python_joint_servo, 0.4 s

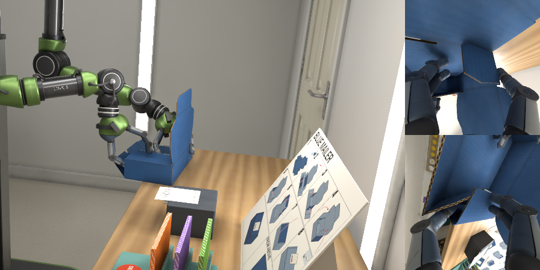R joints -29 -11 110 -10 -101 2, 442 -71 64, 62 14 -77, 67 43 61, 59, tips 0 -38 145, 12 39 147, -12 37 146. L joints -4 -10 91 35 -18 -170, 536 87 37, 39 -61 -69, 91 34 22, 84, tips 0 52 146, 12 -51 147, -12 -49 146. Torso joints 697. Base. Camera 722 -1307 503, -7 96 -27, 99 10 9
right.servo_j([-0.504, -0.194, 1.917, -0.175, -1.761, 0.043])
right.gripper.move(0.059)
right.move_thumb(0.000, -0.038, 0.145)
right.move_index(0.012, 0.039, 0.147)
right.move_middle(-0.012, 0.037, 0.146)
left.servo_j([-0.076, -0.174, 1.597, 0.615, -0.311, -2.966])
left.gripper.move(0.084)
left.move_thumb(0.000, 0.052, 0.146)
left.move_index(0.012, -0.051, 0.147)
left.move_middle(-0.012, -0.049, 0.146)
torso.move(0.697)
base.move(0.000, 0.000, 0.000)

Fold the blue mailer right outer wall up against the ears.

right.servo_j([-0.657, -0.150, 1.786, -0.586, -1.792, -0.106])
right.gripper.move(0.058)
right.move_thumb(0.000, -0.040, 0.145)
right.move_index(0.012, 0.035, 0.147)
right.move_middle(-0.012, 0.038, 0.147)
left.servo_j([-0.086, -0.177, 1.583, 0.635, -0.276, -3.005])
left.gripper.move(0.062)
left.move_thumb(0.000, 0.045, 0.146)
left.move_index(0.012, -0.046, 0.147)
left.move_middle(-0.012, -0.043, 0.146)
